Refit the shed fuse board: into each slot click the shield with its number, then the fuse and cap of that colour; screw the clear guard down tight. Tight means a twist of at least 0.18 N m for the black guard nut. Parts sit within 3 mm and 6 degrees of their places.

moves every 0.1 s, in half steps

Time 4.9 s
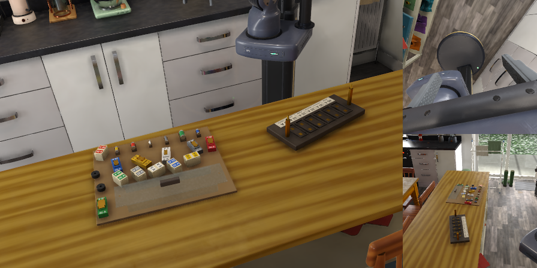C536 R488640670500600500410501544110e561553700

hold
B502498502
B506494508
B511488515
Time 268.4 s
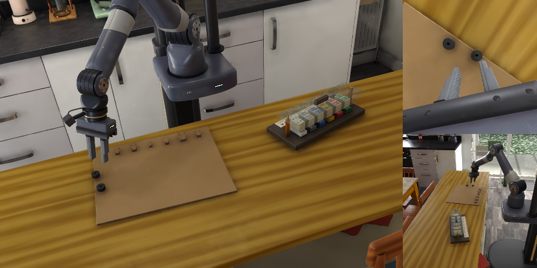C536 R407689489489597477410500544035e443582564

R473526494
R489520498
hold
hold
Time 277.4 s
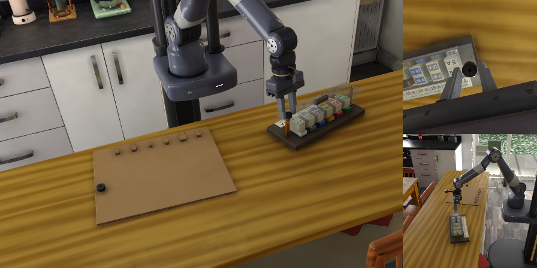C536 R552680518507599490418500443031e506573578

R498498503520500513500
R497500501513488509500
R497500501507466504500
R499498502502438501500
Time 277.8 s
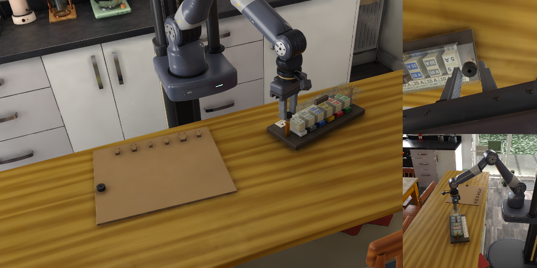C536 R552681518500600500426500433031e509577575

R499498502500412500500
R497498501500396500500
R497498501500392500500
R497498501500392500500
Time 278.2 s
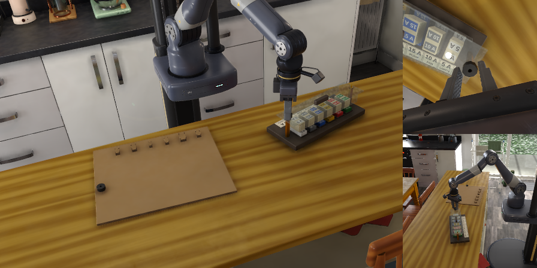C536 R552680518500600501490501400031e509577575

R499498502500392500500
R499498502498392499500
R499498502498390499500
R497498501500392500500
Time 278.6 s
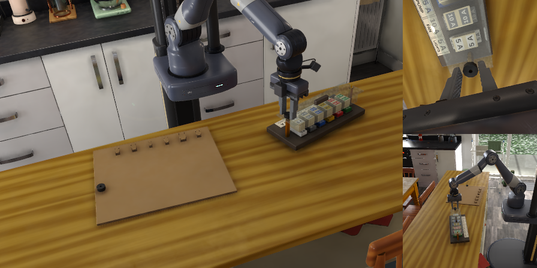C536 R552680518500600500566500425031e508577575

R497498501499390502500
R497498501499392502500
R498498503500392500500
R499498502500404500500
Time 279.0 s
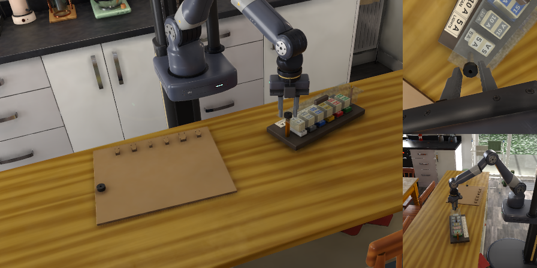C536 R552680518500600500600500499031e509577575

R497498501500426500500
R497498501500454500500
R497500501500480500500
hold
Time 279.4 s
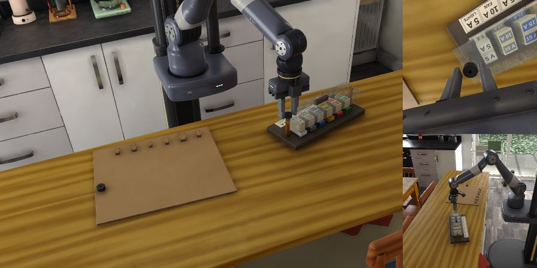C536 R552680518500600500593500536031e509577575

R499498502
R499498502500500500469
hold
hold
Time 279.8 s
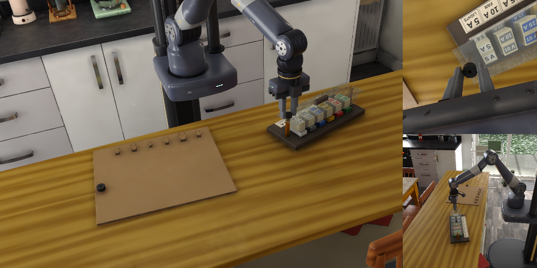C536 R552680518500600500593500537024e509577575

hold
hold
hold
R496498502500524500500
R496498502500550500500
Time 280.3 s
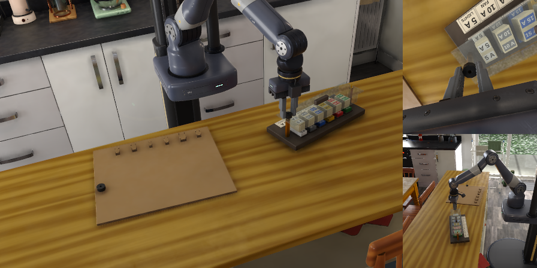C536 R552680518500600500597500524023e509577575

R496498502501576498500
R496498502499598497500
R496498502498606499500
R496498502500608500500
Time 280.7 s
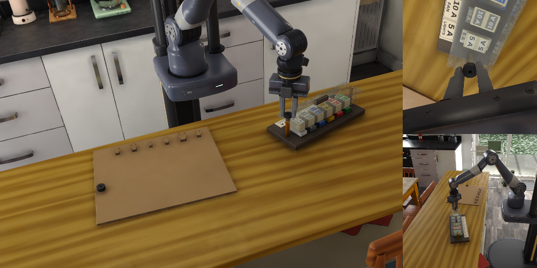C536 R552681518500600500589500454023e509577575

R496498502500610500500
R496498502500610500500
R494498501498608499500
R494498501498608499500
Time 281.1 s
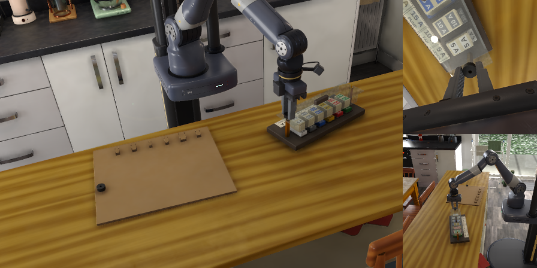C536 R552681518500600500526500404023e509577575

R494498501500610500500
R495498504500608500500
R495498504500608500500
R495498504500610500500
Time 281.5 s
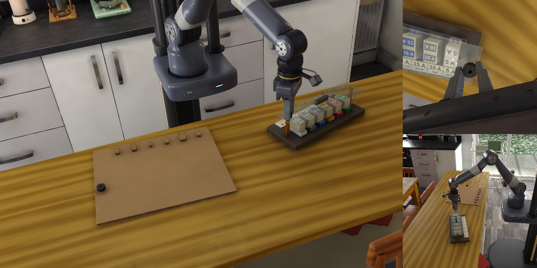C536 R552681518500600500447500415023e509577575

R495498504500610500500
R495498504500608500500
R495498504500608500500
R495498504501610498500
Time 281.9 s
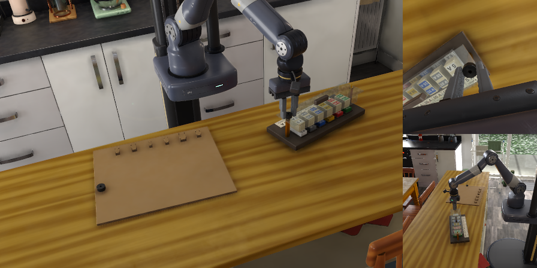C536 R552681518500600500402500482023e509577575

R495498504501608498500
R497498505501608498500
R497498505501608498500
R497498505498608499500
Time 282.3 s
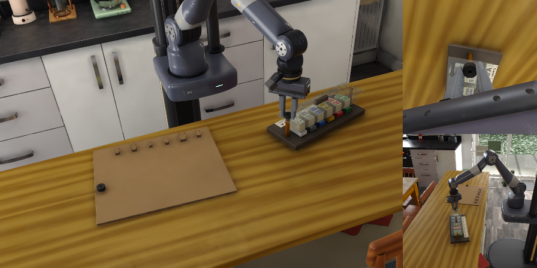C536 R552681518500600500419500559023e509578575

R497498505498610499500
R497498505499610497500
R498498503499608497500
R498498503500608500500
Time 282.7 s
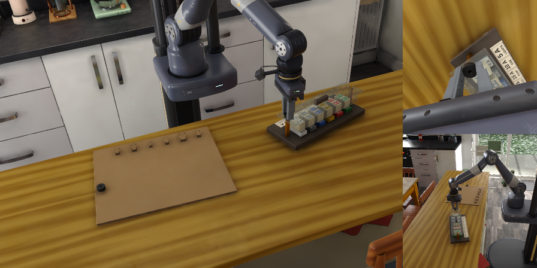C536 R552681518500600500489500599023e509577575

R498498503500608500500
R498498503498604499500
R498498503498588499500
R498498503500562500500
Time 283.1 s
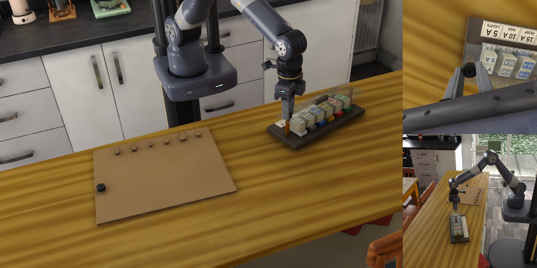C536 R552681518500600500556500583023e509577575

R498498503500532500500
hold
hold
R498498503500500500510
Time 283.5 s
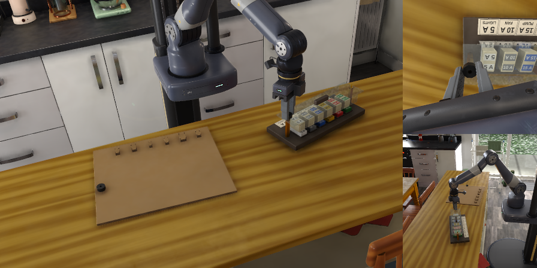C536 R552681518500600500563500578025e509577575

R498498503500500500508
hold
hold
R497498501500496500500
